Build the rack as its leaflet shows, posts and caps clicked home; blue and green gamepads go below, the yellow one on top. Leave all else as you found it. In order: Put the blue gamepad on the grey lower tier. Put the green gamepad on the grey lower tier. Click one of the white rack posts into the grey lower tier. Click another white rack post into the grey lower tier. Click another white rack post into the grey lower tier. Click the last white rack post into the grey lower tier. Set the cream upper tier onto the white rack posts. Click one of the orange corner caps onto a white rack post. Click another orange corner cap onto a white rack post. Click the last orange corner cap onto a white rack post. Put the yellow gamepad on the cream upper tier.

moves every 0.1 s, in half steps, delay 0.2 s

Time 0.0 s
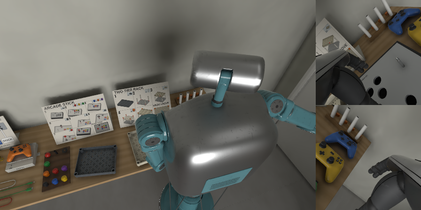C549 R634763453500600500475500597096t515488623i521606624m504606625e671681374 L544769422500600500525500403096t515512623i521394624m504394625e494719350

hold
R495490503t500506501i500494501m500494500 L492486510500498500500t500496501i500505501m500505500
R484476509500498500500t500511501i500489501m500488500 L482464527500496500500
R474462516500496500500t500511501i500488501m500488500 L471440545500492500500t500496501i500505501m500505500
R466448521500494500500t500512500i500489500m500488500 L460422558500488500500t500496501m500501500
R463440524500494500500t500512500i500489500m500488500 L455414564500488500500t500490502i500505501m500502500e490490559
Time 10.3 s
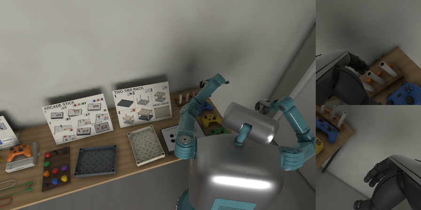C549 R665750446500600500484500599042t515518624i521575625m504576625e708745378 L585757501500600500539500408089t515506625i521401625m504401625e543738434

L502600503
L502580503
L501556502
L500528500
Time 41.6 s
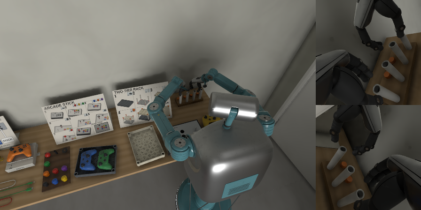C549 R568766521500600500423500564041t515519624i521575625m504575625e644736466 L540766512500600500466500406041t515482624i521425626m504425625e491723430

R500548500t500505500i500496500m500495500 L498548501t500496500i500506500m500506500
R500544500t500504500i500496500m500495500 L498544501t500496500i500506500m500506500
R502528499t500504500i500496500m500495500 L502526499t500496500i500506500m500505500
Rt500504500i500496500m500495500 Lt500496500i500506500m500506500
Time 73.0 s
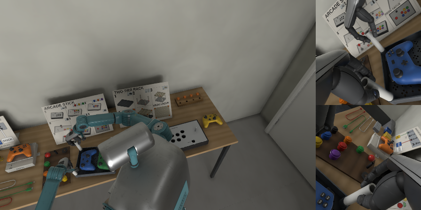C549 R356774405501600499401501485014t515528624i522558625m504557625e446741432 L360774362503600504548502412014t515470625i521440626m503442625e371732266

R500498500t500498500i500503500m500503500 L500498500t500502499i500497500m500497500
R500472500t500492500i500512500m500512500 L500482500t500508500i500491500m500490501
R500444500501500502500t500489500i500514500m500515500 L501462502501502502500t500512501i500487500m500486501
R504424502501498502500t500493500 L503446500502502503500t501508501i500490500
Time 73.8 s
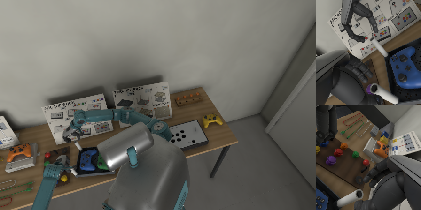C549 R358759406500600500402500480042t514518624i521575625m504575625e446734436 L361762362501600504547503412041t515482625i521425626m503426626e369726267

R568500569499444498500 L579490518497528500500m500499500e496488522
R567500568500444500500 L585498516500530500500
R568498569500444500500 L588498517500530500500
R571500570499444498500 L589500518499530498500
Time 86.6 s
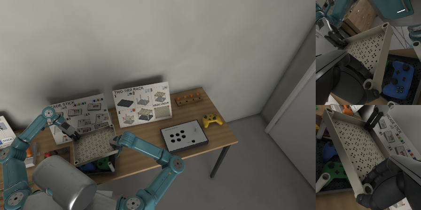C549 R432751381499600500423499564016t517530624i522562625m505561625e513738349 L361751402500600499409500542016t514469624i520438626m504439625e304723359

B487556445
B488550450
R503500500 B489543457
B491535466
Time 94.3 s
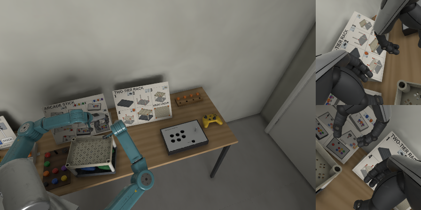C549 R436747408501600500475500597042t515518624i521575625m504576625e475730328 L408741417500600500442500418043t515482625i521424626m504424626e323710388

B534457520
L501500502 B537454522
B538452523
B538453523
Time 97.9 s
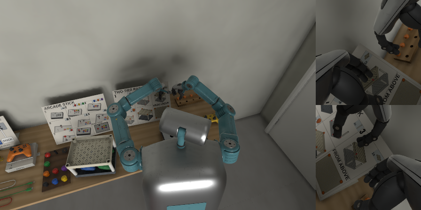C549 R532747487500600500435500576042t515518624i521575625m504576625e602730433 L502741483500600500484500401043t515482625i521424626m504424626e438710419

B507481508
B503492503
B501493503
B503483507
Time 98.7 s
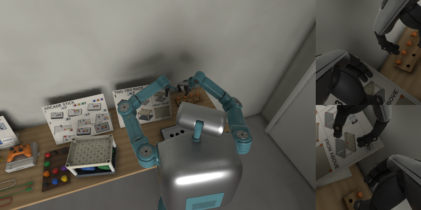C549 R541747494500600500431500573042t515518624i521575625m504576625e613730443 L512741489500600500489500401043t515482625i521424626m504424626e450710422

R501500502 B512440523
B512440523
B511442522
B510448520
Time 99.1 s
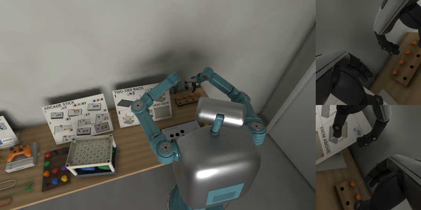C549 R556747502500600500427500568042t515518624i521575625m504576625e630730455 L527741495500600500495500400043t515482625i521424626m504424626e469711424

B508457517
B506467513
B504478508
hold
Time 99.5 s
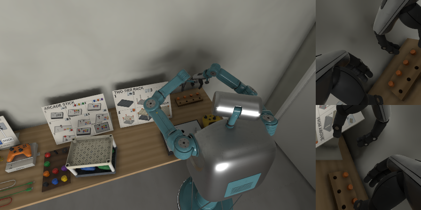C549 R568747511500600500422500563042t515518624i521575625m504576625e647730471 L540741502500600500502500400043t515482625i521424626m504424626e489710428

hold
hold
hold
hold
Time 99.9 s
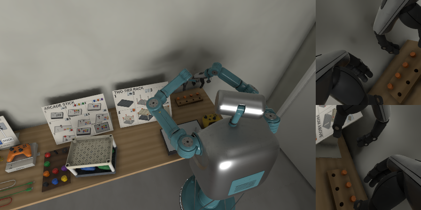C549 R569747511500600500422500563042t515518624i521575625m504576625e648730472 L540741502500600500502500400043t515482625i521424626m504424626e490710428

hold
hold
R498524514 L496528515
R495550531 L493560532
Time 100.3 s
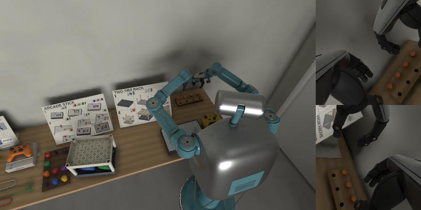C549 R569747511500600500422500563042t515518624i521575625m504576625e648730472 L541741502500600500502500400043t515482625i521424626m504424626e490710428

R489576547 L489588547
R488588555 L488600555
R489598557 L489608557
R487598558501498502500 L489610557e538546515
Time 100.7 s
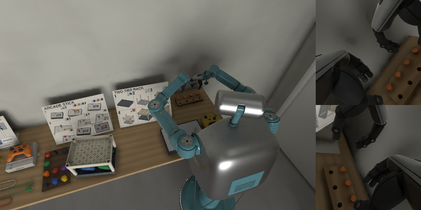C549 R567758519500600500422501563042t515518624i521575625m504576625e646733471 L539754510500600499502499400043t515482625i521424626m504424626e492716429

R488596552 L486608554e542542514
R491590543 L489602547503498500500
R496574525 L494586529
R498556511 L498564511
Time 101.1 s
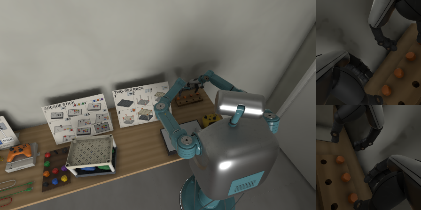C549 R565781531500600499422501562042t515518624i521575625m504576625e637740469 L536780522500600499503499400043t515482625i521424626m504424626e503729433

R500530503 L500534503
R500510500 L500512500
hold
L500500500
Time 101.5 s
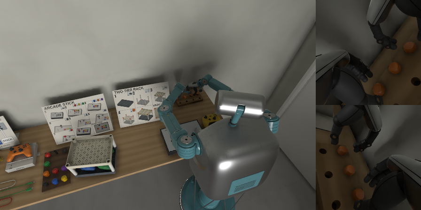C549 R565789532500600500422500562042t515518624i521575625m504576625e634742467 L536789524500600500503500400043t515482625i521424626m504424626e506733433

R500504500t500503500i500497500m500497500 L500504500t500495500i501505500m500503500
R500520500t500505500i500495500m500495500 L500520500t500493500i501507500m500506500
R499534498i500495500 L500534500499500498500i500507500
R499528498t500504500i500495500m500495500 L501528502t500495500i500508500m500506500
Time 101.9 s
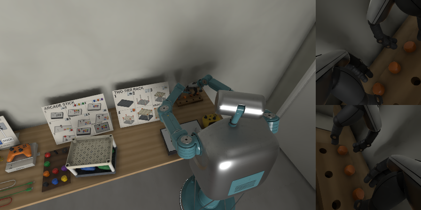C549 R565790532500600500422500562036t516521624i521572625m504573625e634743467 L536790524500600500503500400035t515478625i521428626m504427626e506734433

R500512500502500499500i500495500m500495500 Lt500495500i500507500m500506500
Rt499503500i500495500m500495500 L502502499t500495500i500507500m500506500
Rt499503500i500495500m500495500 Lt500495500i500508499m500506500
Rt500503500i500494500m500495500 Lt500500499i500503499m500506500
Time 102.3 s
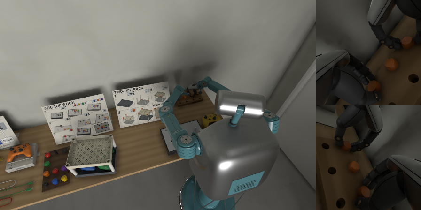C549 R564794532500600501422500562027t515525624i521566626m504567625e634744466 L536794524501600500503500400022t515472625i521436626m504435626e508736433

Rt500503500i500494500m500495500 Lm500506500
Rt500504500i500494500m500495500 Lm500506499
Rt500499500i500498499m500495500 Lt501491498i499507498m500502498
Rt500504499i500495498m500499499 Lt501483496i499511497m501503498
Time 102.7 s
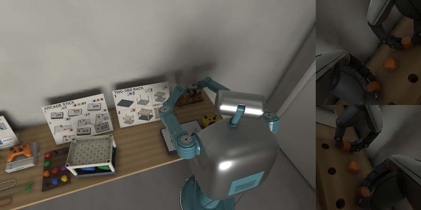C549 R564794532500600501422499562020t515527624i521563626m504562625e634744466 L536794524501600500503500400020t515474624i521437626m504440626e507736433

Rt501512497i500491497m501498498 Lt502477493i499515495m501505497
Rt502520494i500488496m501496497 Lt502479494
R500498500t502520494i499487496m501495498 L500498500
R500482500m500494498 L500480500
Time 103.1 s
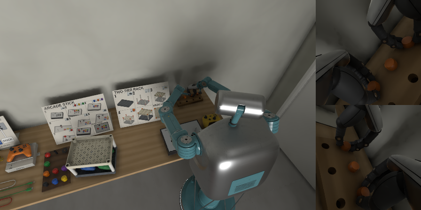C549 R565794532500600501422500562018t515528624i521561625m504561625e634744466 L536794524501600500503500400017t515471624i521438626m504440625e507736433

R500462500 L500456500
R500444500i499486495 L500430500
R500434500 L500414500e485454506
R500416500 L498396501e487442506
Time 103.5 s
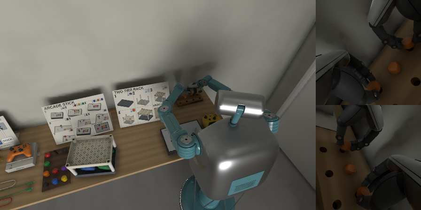C549 R565787532500600501422500562017t515528624i521561626m504560625e635742467 L536785524501600500503500400017t515471624i521439626m504440625e505732433

R500402500 L498384501e492440506
R500392500 L499378498e495440503
R499394498 L498384490e491442501
R493396490 L490400461e462454485
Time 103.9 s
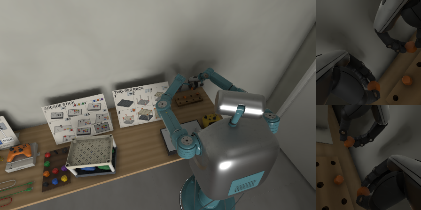C549 R565767532500600501422500562017t515528624i521561626m504560625e636733470 L536762524501600500503500400017t515471624i521439626m504440625e503720435

R484404477 L482422429e433468467
R467428453 L475456402e412486452
R450458430e487488502 L472486388
R442482418e484500499 L470502381
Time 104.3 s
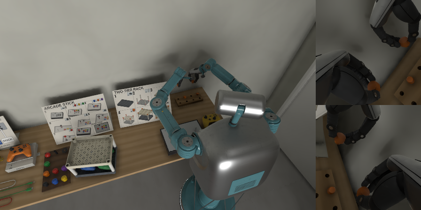C549 R562749529500600501422499562017t515528624i521561626m504560625e635725472 L533745513500600501503501400016t515471624i521439626m504440625e495713431

R439494413e478504496 L469502380497502500500
R441500412 L470502381
R446502420497502500500 L472502388
R456502438 L477504408
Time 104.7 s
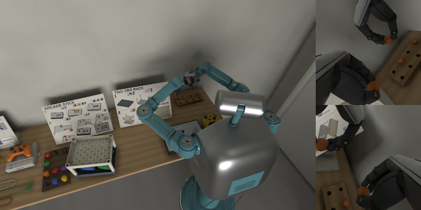C549 R550745511500600501422500562017t515528624i521561626m504560625e632725471 L527745489500600501502501400016t515471624i521439626m504440625e477714417

R469500456 L484504436
R484500477 L493502466
hold
hold
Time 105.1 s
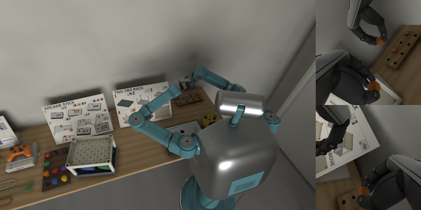C549 R541745499500600500422500563017t515528624i521561626m504560625e625726470 L523745471500600500502500400017t515471624i521439626m504440625e466715404

hold
B500501501
B499508510
B496520525
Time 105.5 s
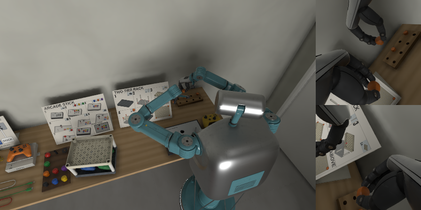C549 R541745499500600500422500563017t515528624i521561626m504560625e625726470 L523745471500600500502500400017t515471624i521439626m504440625e466715404

B493533542
B491542555
R498500497502500499500 B489547561
B489547561
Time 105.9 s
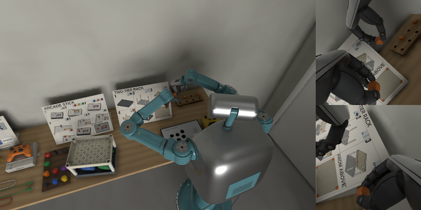C549 R514745485500600500415500553017t515528624i521561626m504560625e601726466 L498745455500600500514500401017t515471624i521439626m504440625e450715382

B491542555
L502500499 B493533543
R502500503 B495521527
B498509512
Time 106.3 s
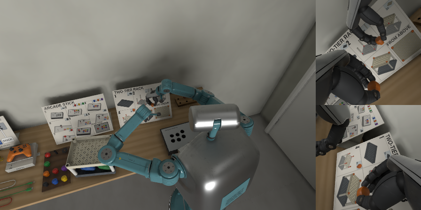C549 R480745462501600501408501539017t515528624i521561626m504560625e572726458 L469745430501600500529500404016t515471624i521439626m504440625e435715354

B501508512
B503520526
L493502497500500500500 B504535544
B504546556
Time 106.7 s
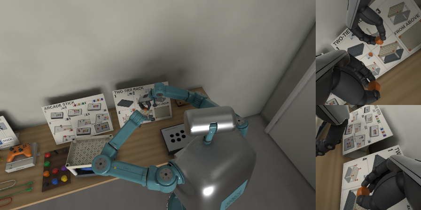C549 R467745453500600500406500533017t515528624i521561626m504560625e555726452 L459745420500600499536499407016t515471624i521439626m504440625e427715336

B504550562
B504549561
B504543554
B503533541
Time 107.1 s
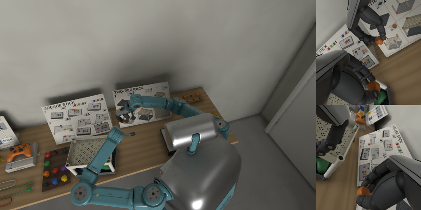C549 R429745421501600500401501515017t515528624i521561626m504560625e516726437 L427745387500600500552500415016t515471624i521439626m504440625e412715300

B502519524
hold
hold
hold
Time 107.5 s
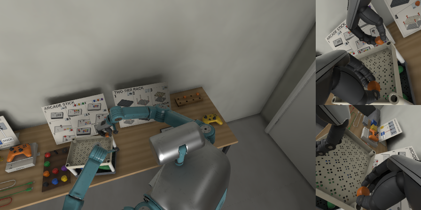C549 R414745403501600501400501507017t515528624i521561626m504560625e500726428 L414745370501600500559500419016t515471624i521439626m504440625e407715283

hold
hold
hold
hold
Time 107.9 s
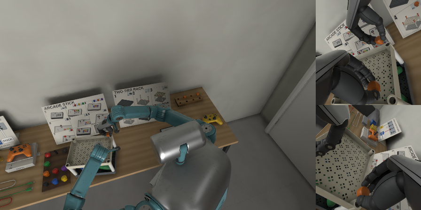C549 R415745405500600501400500507017t515528624i521561626m504560625e501726429 L415745371500600500559500419016t515471624i521439626m504440625e407715284

R501516512 L509516491502500499500
R502530523500498503500 L516530484
R502536528498498504500 L519536482504498499500
R503532525498500504500 L517532486
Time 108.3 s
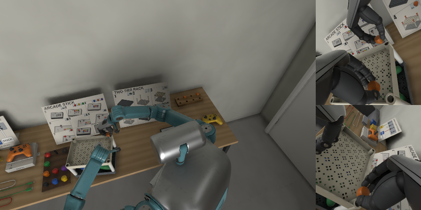C549 R415748407500600500400500507017t515528624i521561626m504560625e502728430 L417748369501600501559500419016t515471624i521439626m504440625e407716281

R500524514500500503500 L510526490
R499518506 L505518497
R501514502 L502514499
R500514500 L500512500
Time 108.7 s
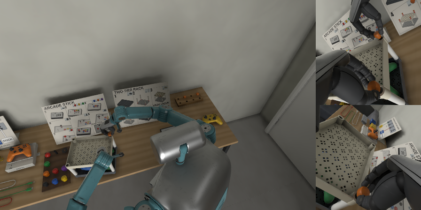C549 R415754410498600500400498506017t515528624i521561626m504560625e504732432 L420754367501600502559501420016t515471624i521439626m504440625e408719279

L500508500
hold
R500500500
hold
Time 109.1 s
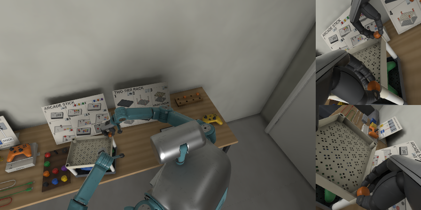C549 R415756411498600500400498506017t515528624i521560626m504560625e505733432 L420755367501600502559501420016t515471624i521439626m504440625e408720279

hold
Lt504480494
hold
hold
hold
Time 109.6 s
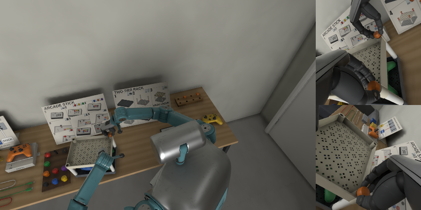C549 R415756411498600500400498506017t515528624i521560626m504560625e505733432 L420755367501600502559501420016t515471624i521438626m504440625e408720279

R500504500t501521494i500485495 L500504500t503478493i499516494
R500510500t501521493 L500510500i499517494m500506497
R500514500m500494497 L500516500
R500512500t503521493 L500516500
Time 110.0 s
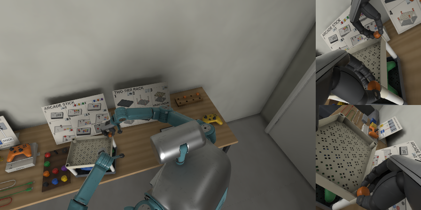C549 R415756411498600500400498506017t514528624i522560626m504560625e505733432 L420756367501600502559501420016t516471624i522439626m504440625e408721278

R500514500 L500516500
R500518500 L498518501
R500518500 L500518500
R498518501
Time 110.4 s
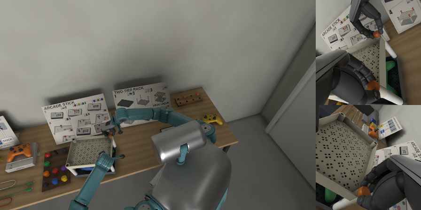C549 R415757411497600500400497506016t514529624i523560626m503560624e505734432 L420757367500600503560502420016t515471624i522439626m504441624e408722278

R498520501 L500518500
R498522501
L500520500
hold
Lt502478493m501506498
Rt505521493i498486494m501494498
hold
R498516501t502511497i499493497m500497499 L500514500t501488497i499508498m500503499
R500508500t499500500i500500501m499500500 L500504500t501500500i500501500m499500500
